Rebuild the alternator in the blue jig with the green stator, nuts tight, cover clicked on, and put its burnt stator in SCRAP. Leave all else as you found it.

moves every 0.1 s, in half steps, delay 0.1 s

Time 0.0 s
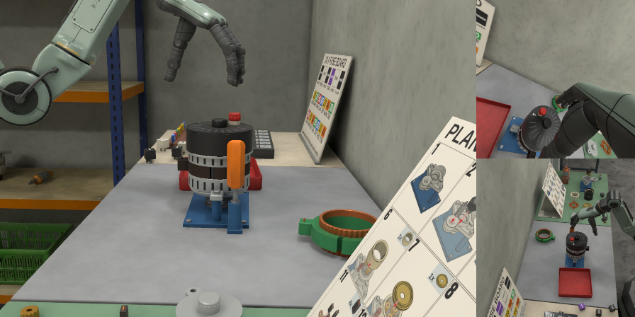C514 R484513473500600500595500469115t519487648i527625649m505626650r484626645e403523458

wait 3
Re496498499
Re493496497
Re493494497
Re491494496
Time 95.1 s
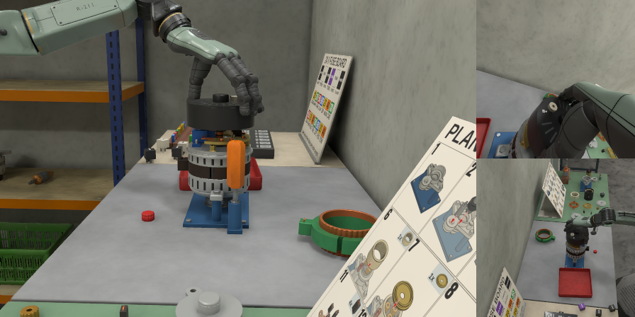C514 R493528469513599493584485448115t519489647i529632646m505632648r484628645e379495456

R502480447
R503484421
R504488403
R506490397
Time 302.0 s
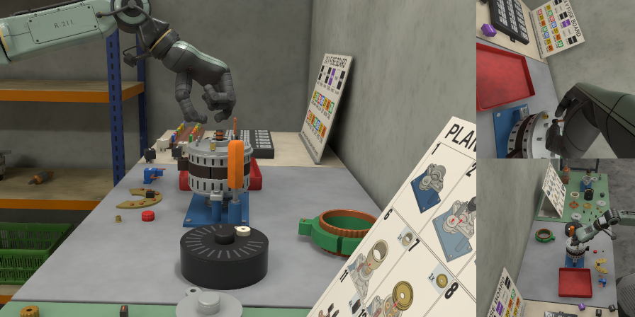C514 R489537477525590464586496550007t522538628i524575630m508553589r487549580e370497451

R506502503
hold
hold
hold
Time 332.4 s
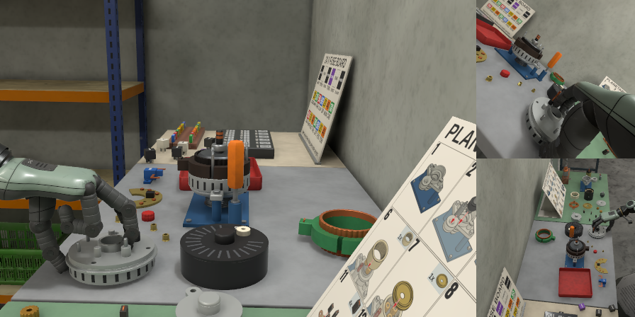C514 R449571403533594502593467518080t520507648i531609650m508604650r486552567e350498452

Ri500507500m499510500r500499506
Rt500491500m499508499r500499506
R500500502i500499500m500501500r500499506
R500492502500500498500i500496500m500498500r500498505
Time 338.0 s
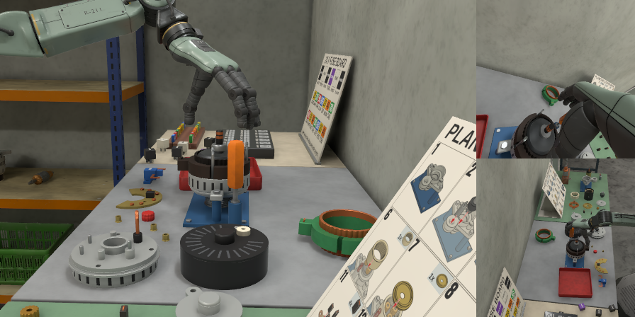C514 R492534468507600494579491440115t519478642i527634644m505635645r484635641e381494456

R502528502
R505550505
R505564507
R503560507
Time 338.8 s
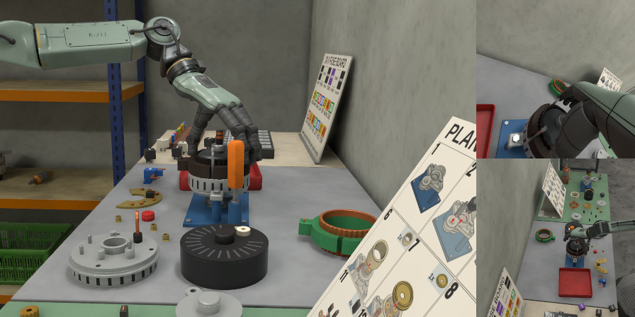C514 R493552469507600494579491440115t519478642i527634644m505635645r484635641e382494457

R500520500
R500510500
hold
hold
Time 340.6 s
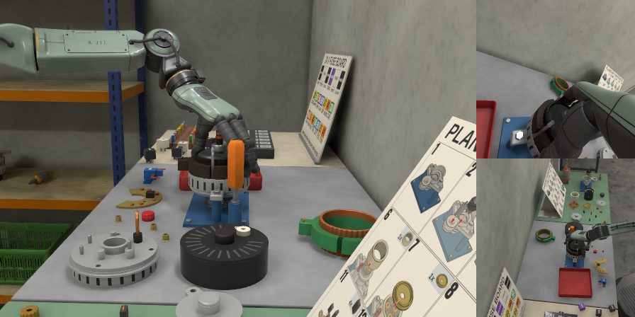C514 R493556469509599494579490439115t520487647i527629647m505624650r483620646e382494457

R498500502498498500500
R498494502496498497500
R500486500t498543504i500471506r501494501
R500478500496500499500
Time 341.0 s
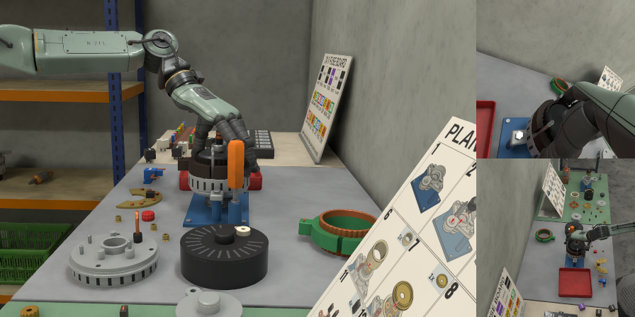C514 R493556469510599494579489440115t521487647i527629648m505624650r484620646e381495457

R500472502
R500470502
R500472502t500546505i499474506m500489500r500496500
hold
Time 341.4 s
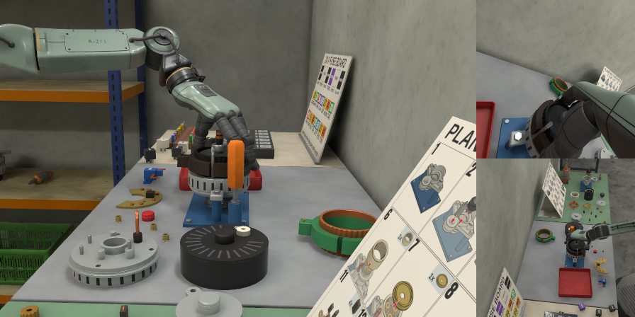C514 R493555469509599493579489439115t520486647i528628648m505624651r484620646e381495457

hold
R500486500
R500484500
R500476500
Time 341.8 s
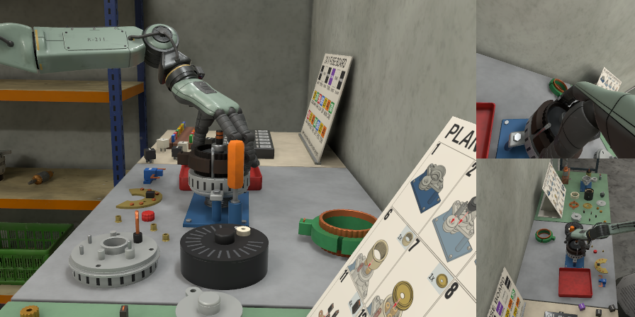C514 R493554469509599493579488440115t520486647i528628648m505624650r484620646e381495457

R500466498
R500458498r500497500
R500456498
R500444500
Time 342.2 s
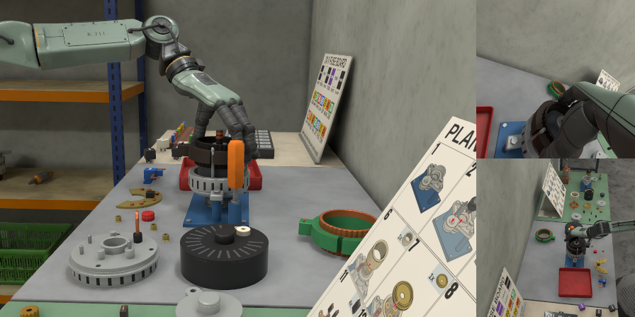C514 R493549469509599493579488440115t520486647i528627648m505624650r484620646e381495457

R500440500r501498500
R500438500
R500436500r501500500
R500434502
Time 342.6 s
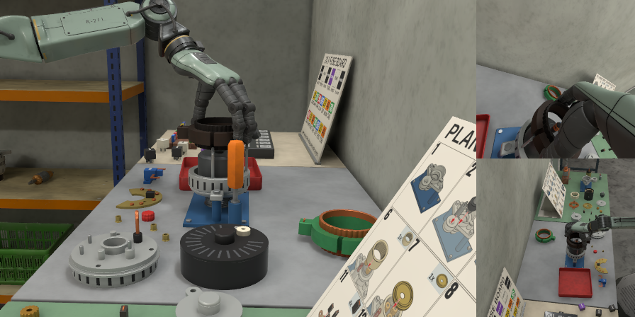C514 R494538469510599493579487440115t520486647i528627648m505624650r484620645e381495457

R495456505r500498501
R497472524
R498482551500504500500r500495501
R499492577500508500500t502546504r501493501
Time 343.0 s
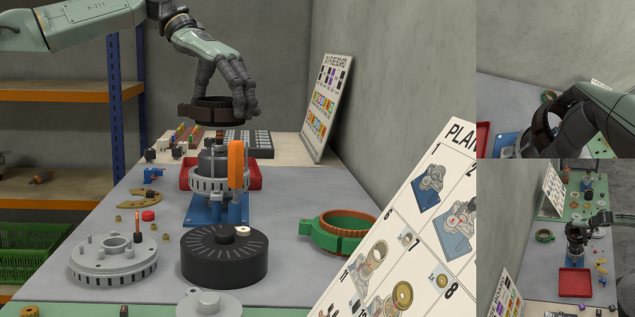C514 R494529473510599492578487439115t520486647i528628648m505624650r484621646e383494458

R498504593500508502500
R496526593500508502500r501496501
R496546587500508500500
R496556583500508500500
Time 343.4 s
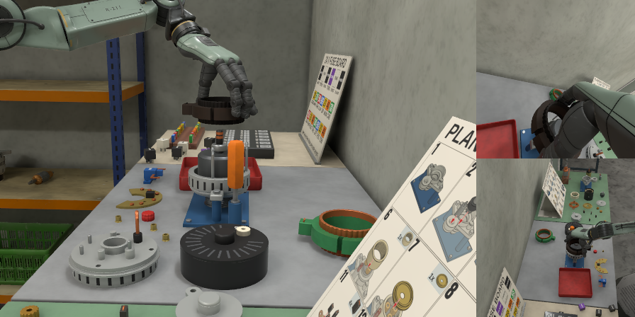C514 R493534492510599491574487434115t521487647i528628648m505624650r484620646e389490467

R497558579500508500500t500545504r500494501
R498554573500506500500
R497548567502506500500
R497540558502506500500
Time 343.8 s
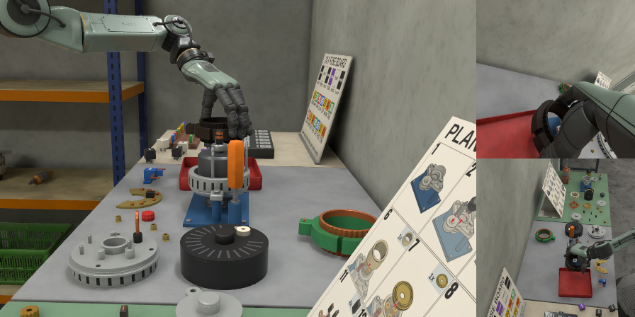C514 R493547509510599490570486430115t521487647i528628648m505624650r483620646e395485478

R498534551
R498528542502504502500
R498518530
R500508520t499545504r501495501
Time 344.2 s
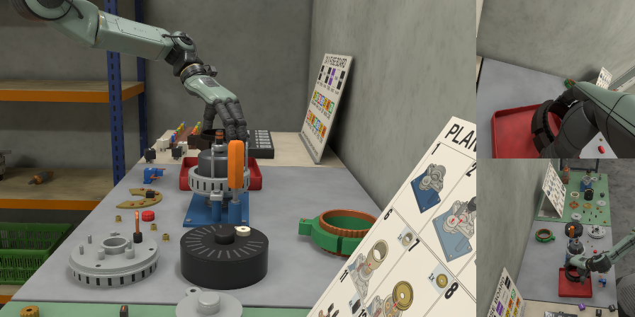C514 R493556520509599490567487427115t521487647i528628648m505624650r483620646e402476489

R498502508500500500500
hold
hold
hold
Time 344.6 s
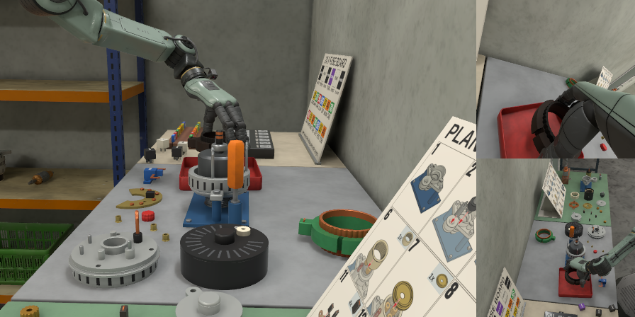C514 R493557521509599490567487427115t521487647i528628648m505624650r484620646e404473492

hold
R500494500
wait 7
R498496500
R498506500t498545504r501495501e500514500
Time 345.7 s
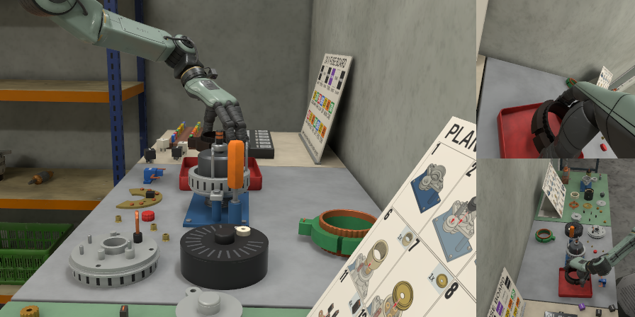C514 R493557521509599490568487427115t521487647i528628648m505624650r484620646e404474492

R500522500e500530500
R500532500e500538500
R500526502e498534500
R500512502e500518502
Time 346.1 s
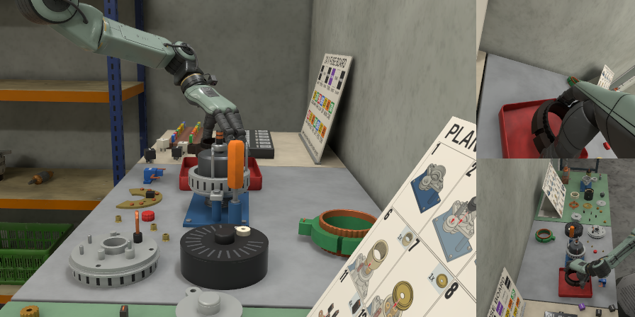C514 R493562521509599490568487427115t519487647i528628648m505624650r484620646e404479492

hold
hold
hold
Rt500544504
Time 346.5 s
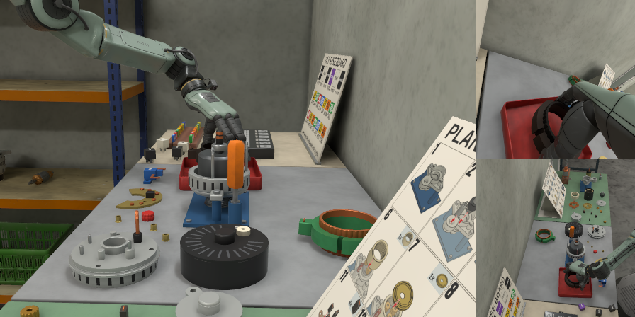C514 R493564521509599490568487427115t519487647i528628648m505624650r484620646e404481492

hold
R500498500
R500504498
R500508498
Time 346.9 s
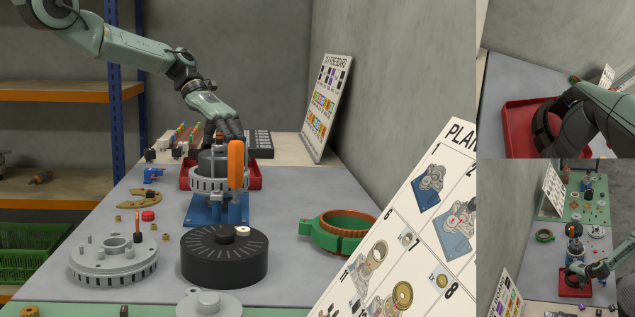C514 R493565521509599490568487427115t519487647i528628648m505624650r484620646e405481492

R498510498
R500512500
R500512500502500500500t501544504
R502510500
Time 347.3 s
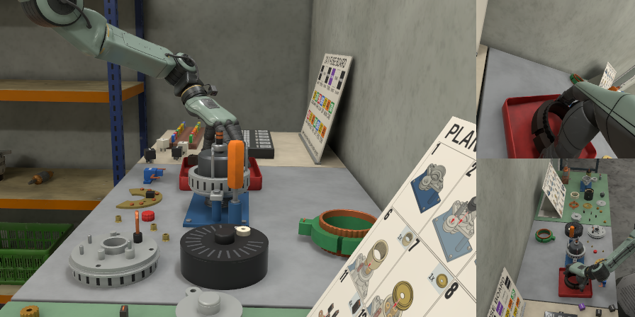C514 R493569521509599491568487427115t520487647i528628648m505624650r484620646e406479493

R500512498
R500508498
R500508500
R500504500502500502500
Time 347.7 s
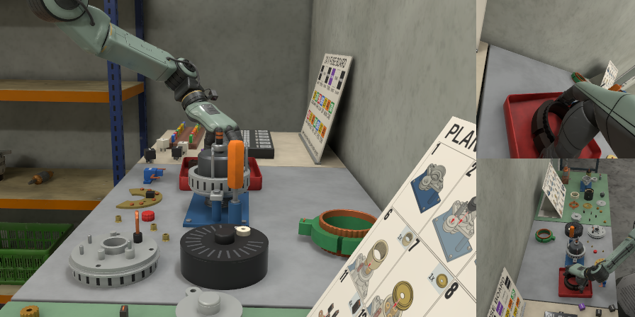C514 R493572521509599491568488427115t520487647i528628648m505624650r484620646e408476495

hold
hold
hold
R500500502500500500500t501540505i498477505m499490500
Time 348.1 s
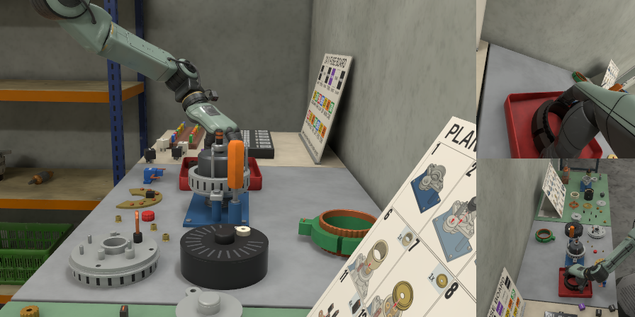C514 R493572521508599492568489427115t520487647i528628648m505624650r484620646e409475495

Rt500518504i499490503m500495500r500498500
R500500500t500501500i500501500m501500500r500501500
Rt500501501m500501500
Rt500501500i500502499r500501500
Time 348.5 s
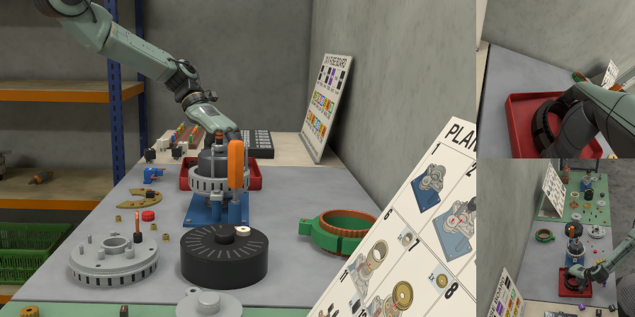C514 R493573521508599491568488427115t520485646i528628648m506625650r484621646e410474496

Rt500501500m500501499r500501500
Rt499500500i500502498m500502498r500502500
Rt499496499i500508496m500506497r500507498
Rt499493497i500512493m500508496r500510496
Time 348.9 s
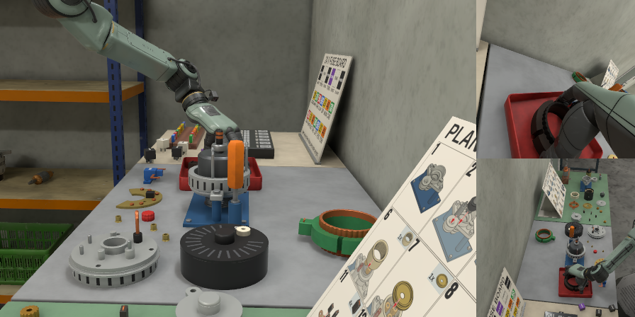C514 R493572521508599492568488427115t520482646i527628648m505627649r484623646e410474496

Rt499494497i500513492m500505497
Rt500498498i500509494
Rt500502500i500499499m500499500
Rt500504501i500493503m500499501r500501500
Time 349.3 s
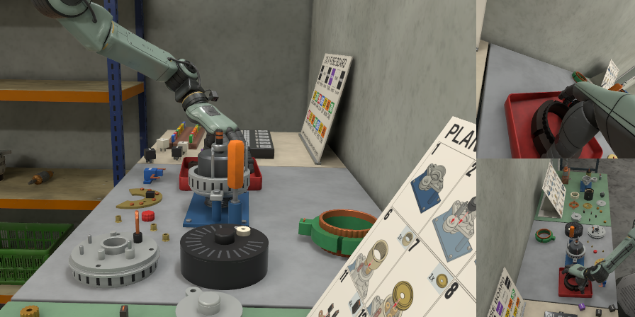C514 R493572521508599492568489427115t519477643i527640641m505633645r484632642e410474496

Ri500493504
hold
Ri500498501
hold
hold
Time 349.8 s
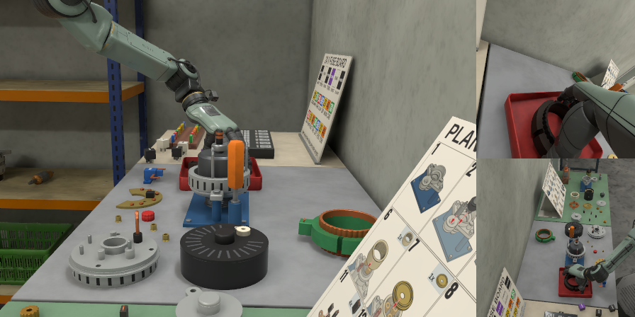C514 R493572521508599492568489427115t519480644i527632645m505632646r483633642e410474496

hold
hold
R502502500
hold
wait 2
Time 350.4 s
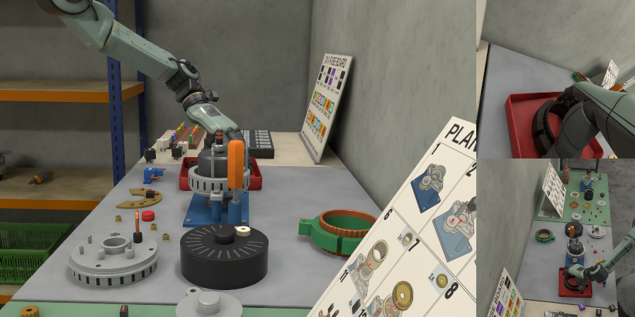C514 R493573521508599492568489427115t519480644i527632645m505632646r483633642e411473497

hold
R500486500
R500470500
R498456500
R500448500t500499499i500501499m500501499r500501499
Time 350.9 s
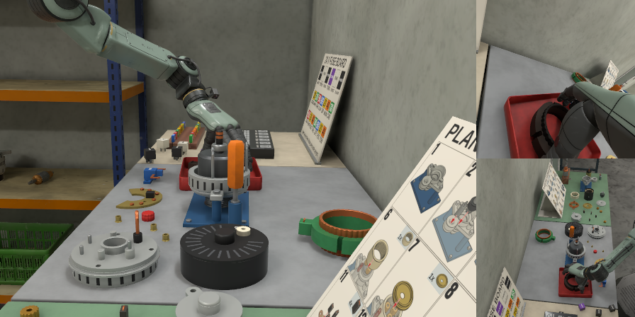C514 R493570521508599492568489427115t519480644i527632645m505632646r483633642e408478494

R507454487500502500500t500498498i500503498m500503498r500502498
R514464470
R526462448500502500500
R536454430500504500500t500499500
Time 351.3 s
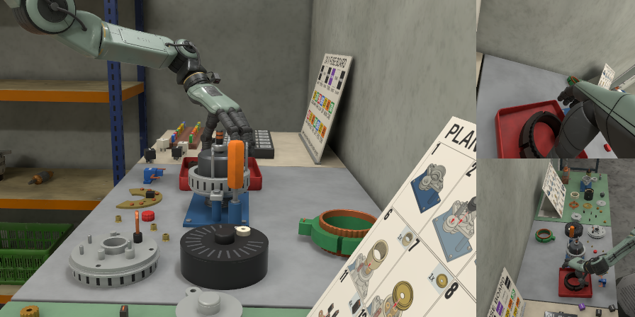C514 R495560518508599492567489427115t519479642i527634644m505635645r483635640e403483488

R540450420500506500500
R542450418
R542450418500504500500
R542450418498506500500
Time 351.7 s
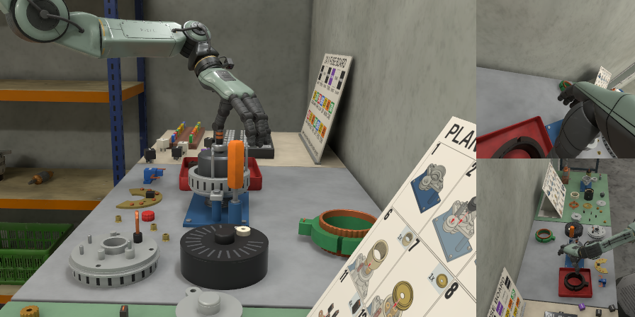C514 R503549501508599492565489425115t519478642i527635643m505635644r483635640e404487479

R540450418498506500500
R542448418500504500500
R542448418500504500500
R540448418500506500500
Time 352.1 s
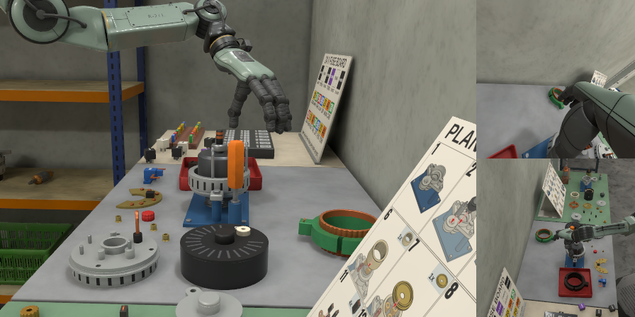C514 R512538483507599492562490422115t519478642i527635643m505635644r483635640e408487472

R540450420
R542450418498504500500
R543454417498506500500
R543458415500506500500
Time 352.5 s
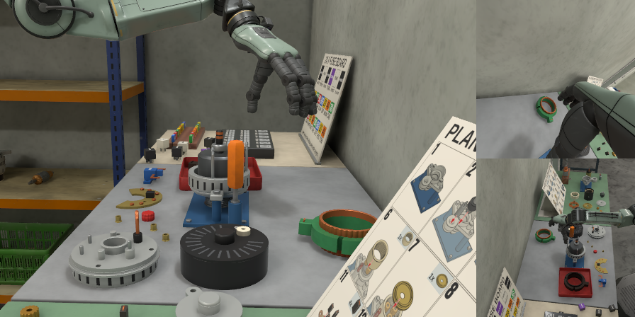C514 R521527465506599492560490420115t519478642i527635643m505635644r483635640e415484466

R543468413500504500500
R546478409500504500500
R546488409500506500500
R546494411
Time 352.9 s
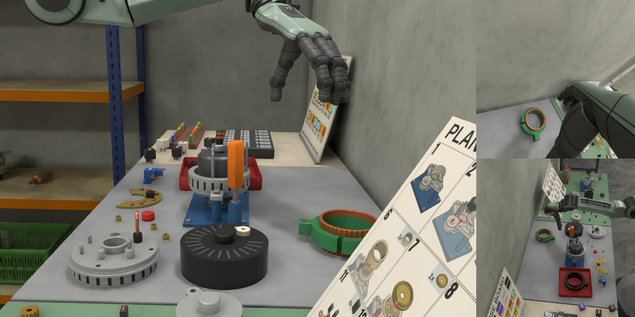C514 R531519446505600492557491418115t519478642i527635643m505635644r483635640e423479458

R542498418498504500500
R534500431498504498500
R524500452
R514500472
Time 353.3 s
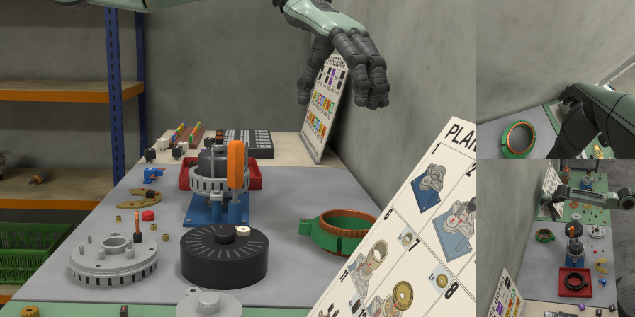C514 R540519428505600492554491416115t519478642i527635643m505635644r483635640e431472451

R507500487500502500500
hold
hold
hold
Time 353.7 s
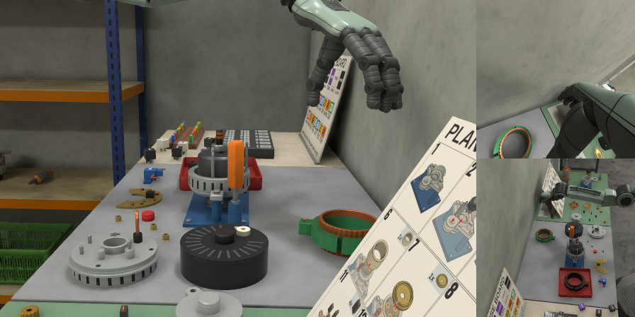C514 R542519423505600492553491416115t519478642i527635643m505635644r483635640e434469449

hold
R500504502
R500516500e498518500
R500528500e498534500
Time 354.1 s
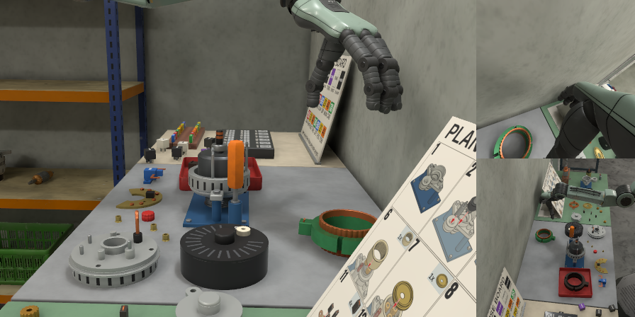C514 R542520424505600492553491416115t519478642i527635643m505635644r483635640e433469449

R500540500e498544500
R500548500e498544500
R500554500e498544500
R500548500e500544500
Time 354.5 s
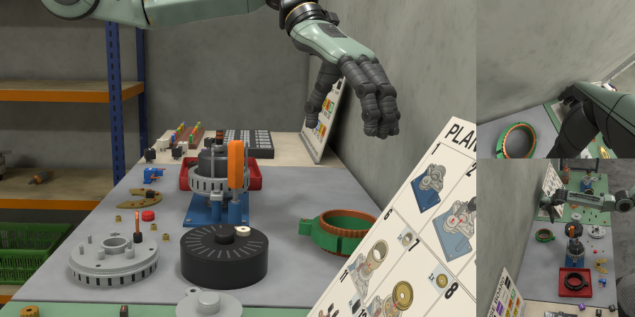C514 R542530424505600492553491416115t519478642i527635643m505635644r483635640e433478449

R500544500e500544500
R500540500e498544500
R500544500e498544500
R500542500e498544500
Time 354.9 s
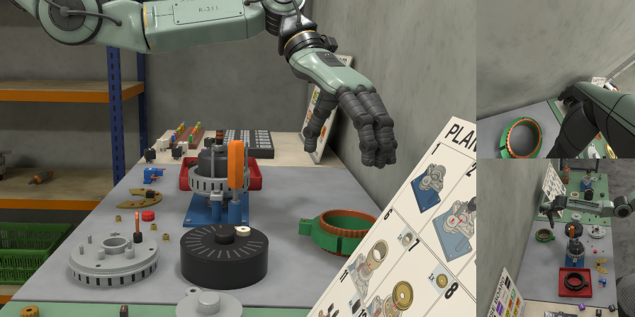C514 R542540424505600492553491416115t519478642i527635643m505635644r483635640e433488449

R500542500e498544500
R500542500e498544500
R500542502e498544500
R500542502e500544500
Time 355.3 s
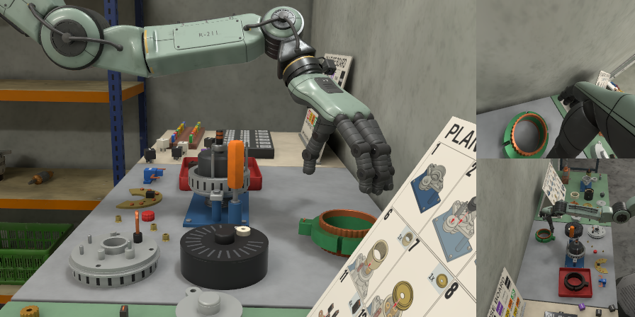C514 R542549424505600492553491416115t519478642i527635643m505635644r483635640e433497449

R500536500e500544500
R500526500e500538500
R500512500
hold
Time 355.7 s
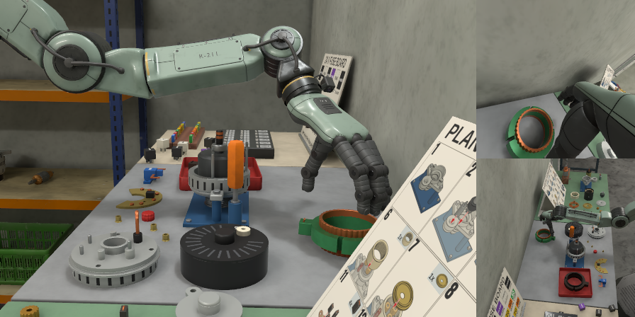C514 R542556424505600492553491416115t519478642i527635643m505635644r483635640e433507449

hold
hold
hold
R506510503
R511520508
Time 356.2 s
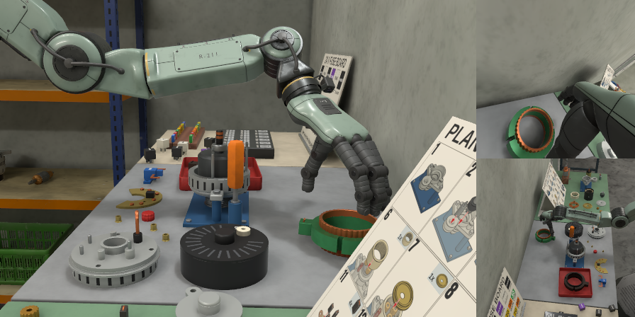C514 R542556424505600492553491416115t519478642i527635643m505635644r483635640e433507449

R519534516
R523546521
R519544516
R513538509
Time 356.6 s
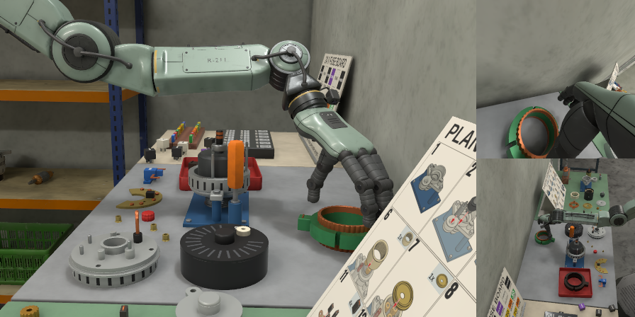C514 R546563427504600492553491416115t519478642i527635643m505635644r483635640e438501451

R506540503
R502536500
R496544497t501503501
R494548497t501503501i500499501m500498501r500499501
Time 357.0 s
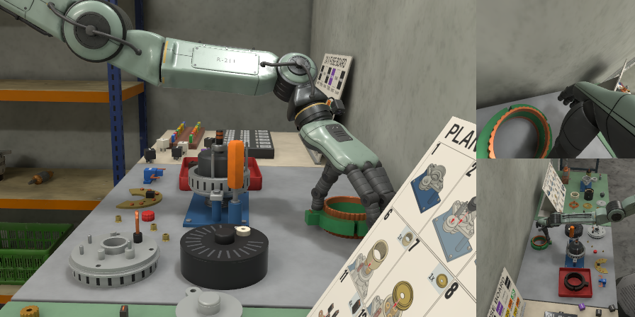C514 R548568429505600494553493416115t519475641i527635643m505635644r483635640e443494451

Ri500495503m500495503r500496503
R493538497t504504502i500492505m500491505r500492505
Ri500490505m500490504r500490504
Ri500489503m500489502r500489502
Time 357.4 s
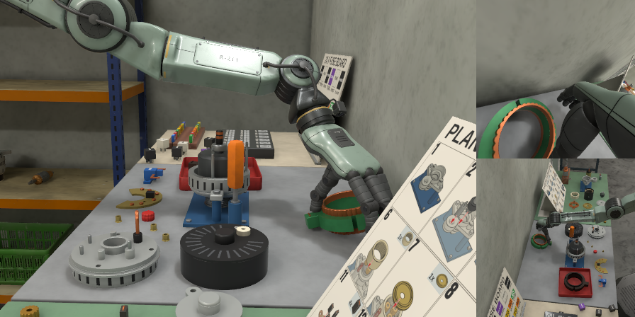C514 R548570429503600497554496416115t517474640i527631646m505630648r483631643e444491450

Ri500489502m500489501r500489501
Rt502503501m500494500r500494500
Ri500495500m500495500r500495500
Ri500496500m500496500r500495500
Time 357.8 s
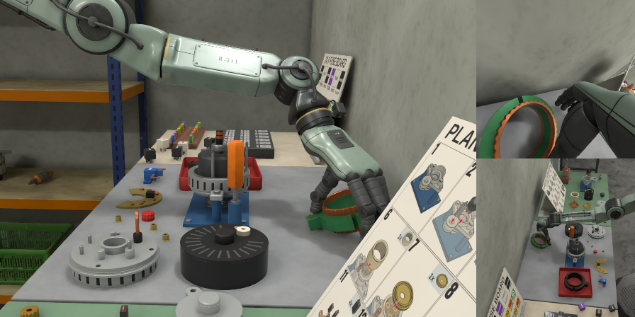C514 R548570429503600498554496416115t518474640i527617650m505617650r484617645e444492450

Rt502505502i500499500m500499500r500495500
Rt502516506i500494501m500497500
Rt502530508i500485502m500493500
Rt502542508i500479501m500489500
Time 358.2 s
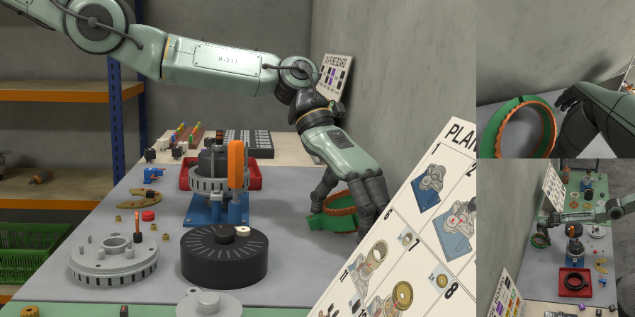C514 R548570429504600498554496416115t518476641i527613650m505614650r484612645e444492450

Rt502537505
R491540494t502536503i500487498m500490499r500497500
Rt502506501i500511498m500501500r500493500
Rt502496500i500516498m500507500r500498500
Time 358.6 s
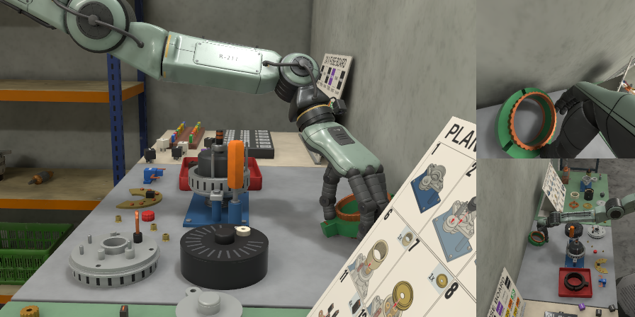C514 R549569429504600497554496416070t518509648i527594651m505601650r484611645e444491450

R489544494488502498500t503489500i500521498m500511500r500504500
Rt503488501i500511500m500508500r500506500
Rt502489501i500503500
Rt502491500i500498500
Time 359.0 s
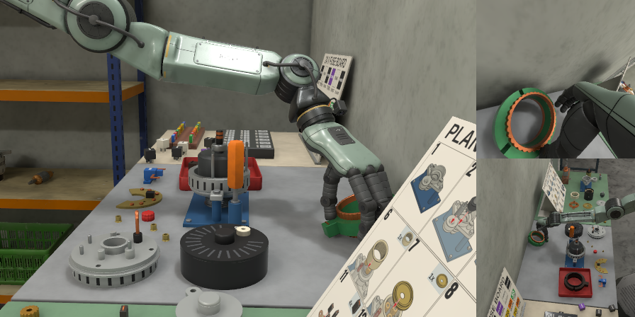C514 R549568428505600496553494415090t519503648i527615649m505611650r484612645e444491450

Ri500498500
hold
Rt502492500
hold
